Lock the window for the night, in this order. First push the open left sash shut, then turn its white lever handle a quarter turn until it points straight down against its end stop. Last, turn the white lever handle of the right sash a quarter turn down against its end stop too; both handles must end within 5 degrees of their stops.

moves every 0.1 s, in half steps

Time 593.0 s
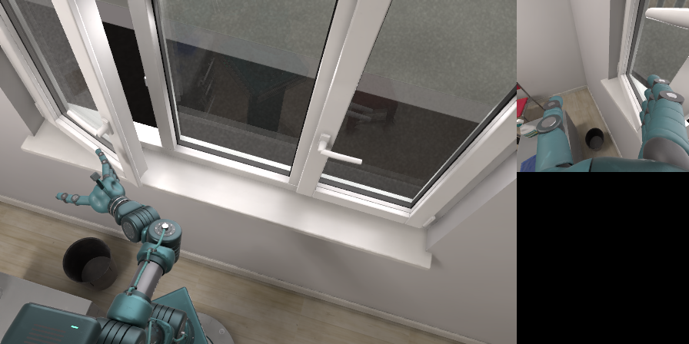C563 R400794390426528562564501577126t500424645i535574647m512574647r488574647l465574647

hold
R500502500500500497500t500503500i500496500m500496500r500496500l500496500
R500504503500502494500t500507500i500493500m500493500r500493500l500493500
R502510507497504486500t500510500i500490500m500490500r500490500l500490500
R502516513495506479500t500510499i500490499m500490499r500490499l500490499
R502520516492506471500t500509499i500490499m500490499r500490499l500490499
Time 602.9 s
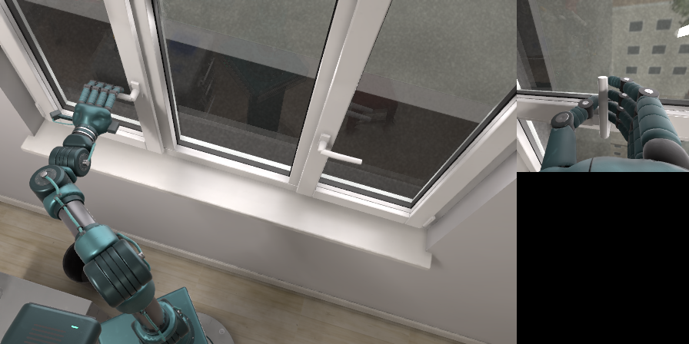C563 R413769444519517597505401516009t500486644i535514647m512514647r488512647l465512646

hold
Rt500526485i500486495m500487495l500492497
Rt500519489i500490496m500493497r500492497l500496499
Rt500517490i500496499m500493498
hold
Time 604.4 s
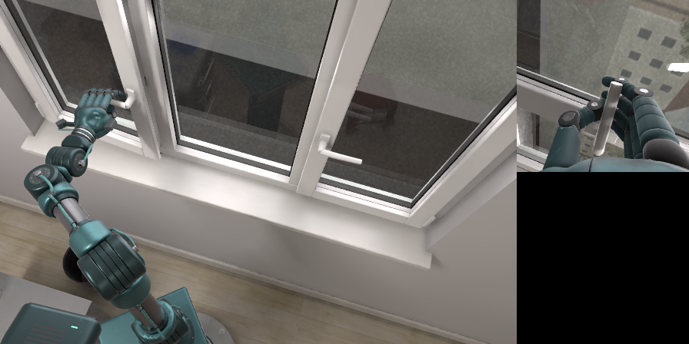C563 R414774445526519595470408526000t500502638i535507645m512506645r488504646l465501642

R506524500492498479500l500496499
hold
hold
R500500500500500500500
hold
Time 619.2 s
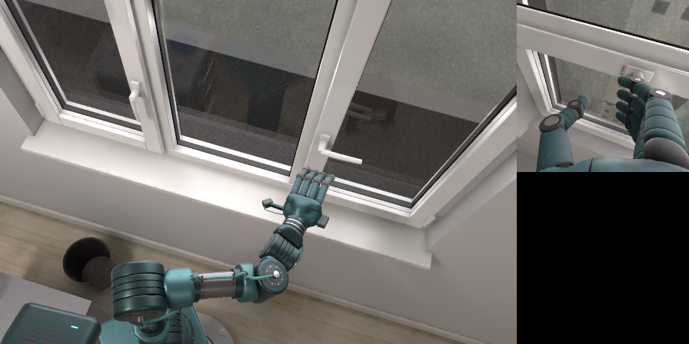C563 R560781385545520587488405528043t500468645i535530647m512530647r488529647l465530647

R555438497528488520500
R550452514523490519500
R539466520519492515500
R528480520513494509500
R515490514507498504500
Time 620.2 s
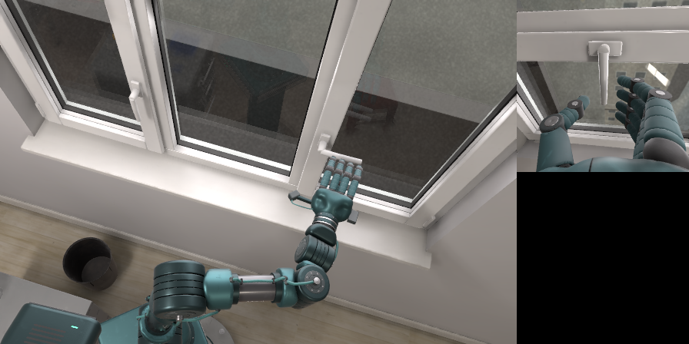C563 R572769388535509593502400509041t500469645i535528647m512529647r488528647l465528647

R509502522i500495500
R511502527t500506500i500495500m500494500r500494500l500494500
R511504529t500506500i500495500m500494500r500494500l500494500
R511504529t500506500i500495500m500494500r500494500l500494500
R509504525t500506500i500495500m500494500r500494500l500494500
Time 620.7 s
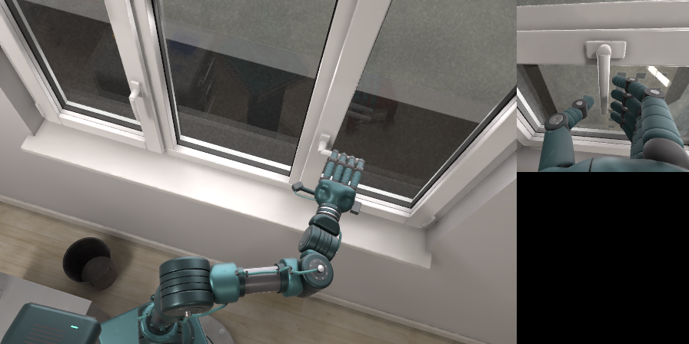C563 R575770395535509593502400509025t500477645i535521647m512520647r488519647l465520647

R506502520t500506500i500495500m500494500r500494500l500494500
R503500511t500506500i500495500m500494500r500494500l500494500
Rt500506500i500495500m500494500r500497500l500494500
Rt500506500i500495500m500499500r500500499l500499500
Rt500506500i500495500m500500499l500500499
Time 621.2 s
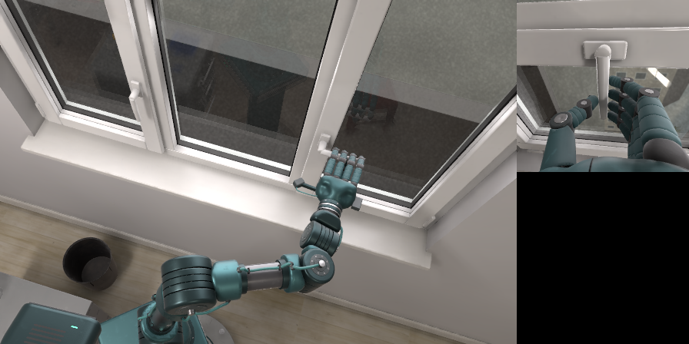C563 R575769397535509593501400509014t500484645i535515647m512515648r488516647l465515648

Rt500503500i500499500
Rt500507497i500497498m500493498r500495499l500493498
Rt500514493i500493497m500489497r500491498l500489497
Rt500520490i500490496m500487496r500489497l500487496
Rm500489496
Rl500489496
hold
R500502500500498503500t500520490m500489496r500490497
R500504500502498507500
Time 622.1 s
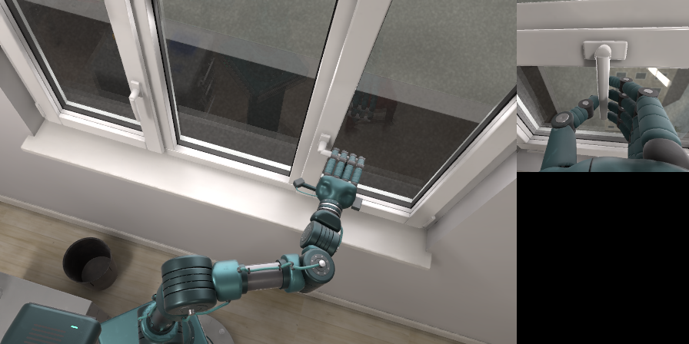C563 R575769397535509593502400509010t500486644i535514646m512514647r488514647l465514647

R501508501505500513500
R500514503505500521500
R499522504507500528500t500520489r500489496l500486495
R499528504508498535500
R496530504510498539500
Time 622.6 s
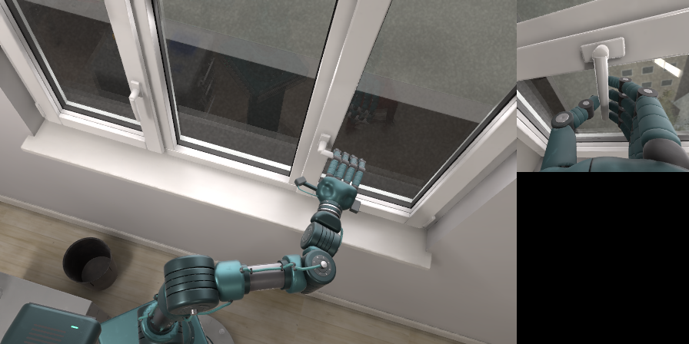C563 R575772398533510594521402502009t500487644i535512646m512514647r488515647l465517647

R494530503510498542500
R492530503510498542500
R490530505510498542500
R489528506510500542500
R487526505510500542500
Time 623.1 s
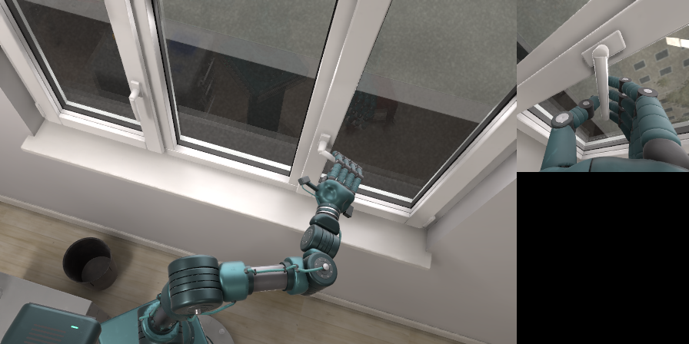C563 R574777398530512595549413495009t500487643i535512646m512514647r488516647l465517647

R485526505510498542500t500518491r500487495l500483494
R483526506511498541500
R483524506513498542500
R480522506511498544500
R480520506510498542500
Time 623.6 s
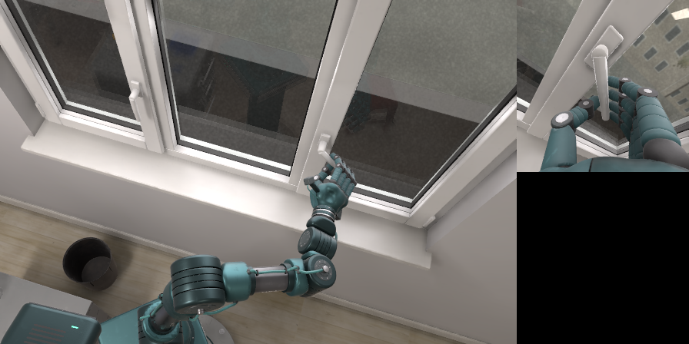C563 R570782399526512596576437487009t500487643i535512646m512514647r488516647l465517648

R479518508510498542500
R476518508511498541500
R476516508511498541500
R476514508513498542500
R473512508511498544500
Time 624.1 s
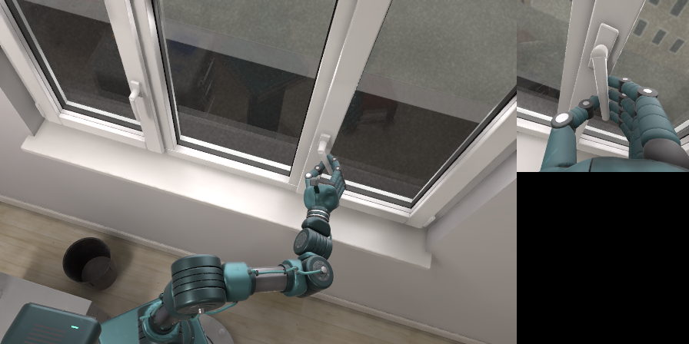C563 R565786401522511597592466483009t500487643i535512646m512514647r488516647l465517648

R473510508511498541500
R473508508510498539500
R476506508510498536500i500494498l500481493
R479504508509498531500
R480502506508500527500i500495498
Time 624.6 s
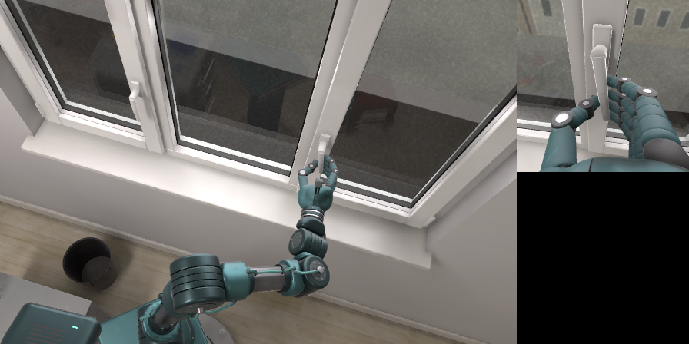C563 R561787402519509598598491481009t500487643i535511646m512514647r488516647l465518648

R482502505506500522500
R483500506506498522500
R483500506506498522500
R485500505505498521500
R486498506505498518500
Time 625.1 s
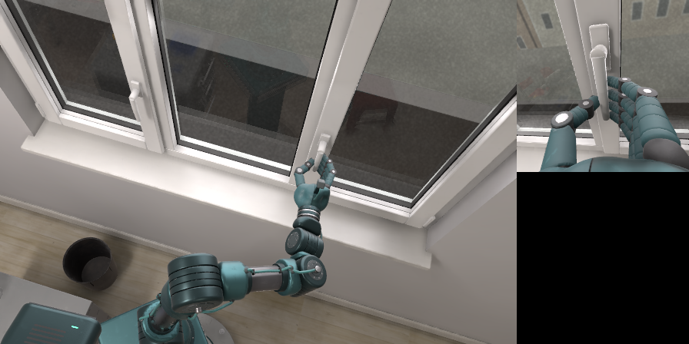C563 R558787403518508598598509481009t500487643i535511646m512513647r488516647l465518648

R489498503
hold
hold
R492500503501498501500t500509496i500498499m500495498r500492497l500489496
R494500503500498497500t500499500i500499500m500499500r500499500l500499500
R497500500500498494500i500501500m500501500r500501500l500501500
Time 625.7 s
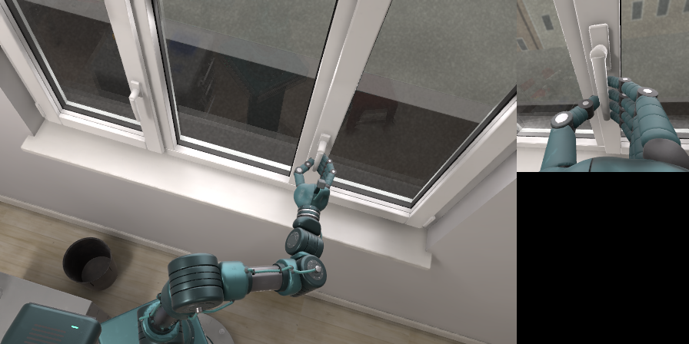C563 R558787403518508598598509482011t500486643i535512646m512515647r488517648l465520648

R500500500498500493500t500499500
R503500500497500492500t500499500i500501500m500500499r500501500l500501500
R504500496497500492500t500499500m500501500l500501500
R502498489t500494500i500505500m500505500r500505500l500505500
R501498479499502499500t500489500i500509500m500508500r500507499l500506499
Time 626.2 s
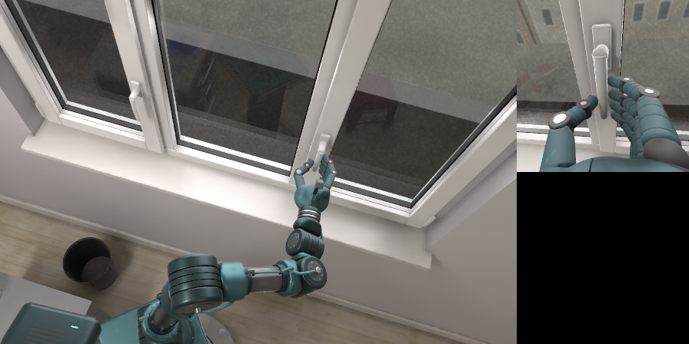C563 R559787401518509598598503481018t500482644i535515646m512518647r488520648l465522648

R495498462496504502500t500485500i500512500m500511500r500509499l500508499
R488500445492506506500t500485500i500513500m500511499r500510499l500509498
R488512437482508505500t500486500i500513500m500512500r500511500l500510499
R491528439473510502500t500487500i500513500m500512500r500512500l500511499
R496540452468510502500t500488500i500512500m500512500r500512500l500511500
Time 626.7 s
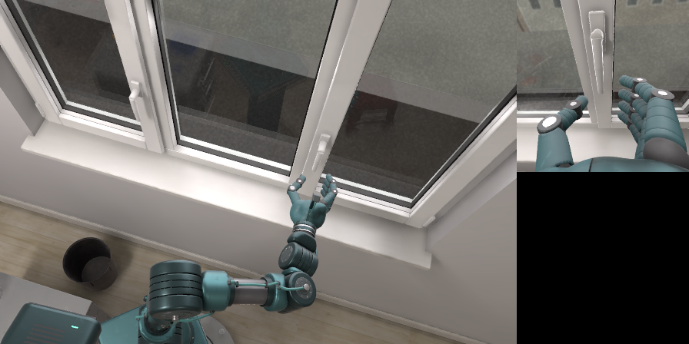C563 R557791388524523594597502475051t500465644i535534646m512534647r488535647l465536646

R497546462466510501500t500487500i500512500m500512500r500512500l500511500
R500542470469508501500t500487500i500512500m500512500r500512500l500512500
R501534476473506499500t500486500i500512500m500512500r500512500l500512500
R502524483482504499500t500487500i500511500m500510500r500510500l500510500
R500516489487502499500t500491500i500507500r500506500l500505500
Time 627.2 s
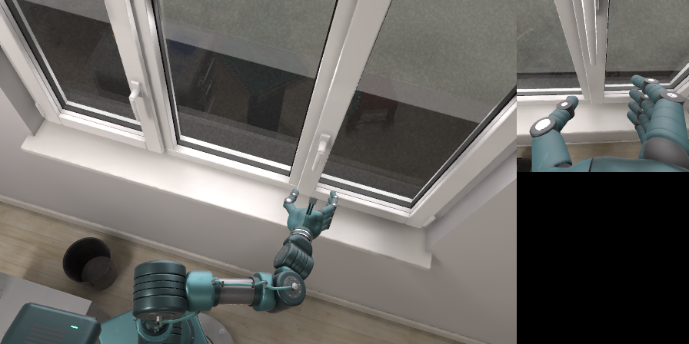C563 R557800381529542586595496470084t500449645i535551647m512551647r488552647l465552647

Rl500502500
hold
hold
hold
hold
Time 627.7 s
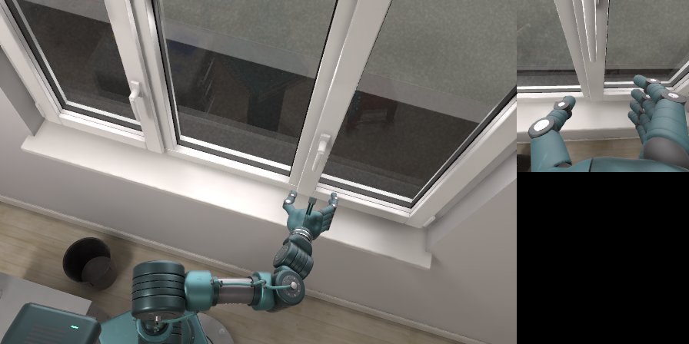C563 R557800381529544585595495469089t500446644i535553647m512552647r488553647l465553647

hold
hold
hold
hold
hold
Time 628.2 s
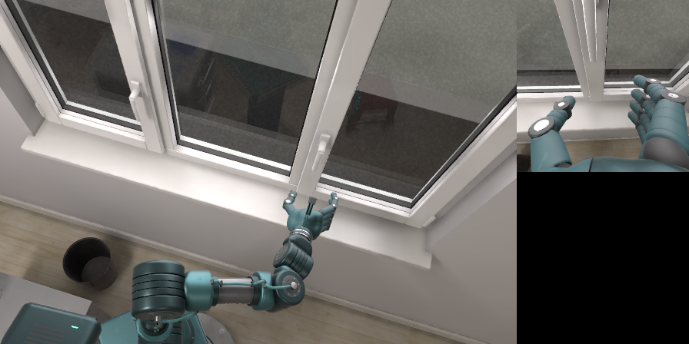C563 R557800381529544585595495470089t500445644i535553647m512552647r488553647l465553647

done
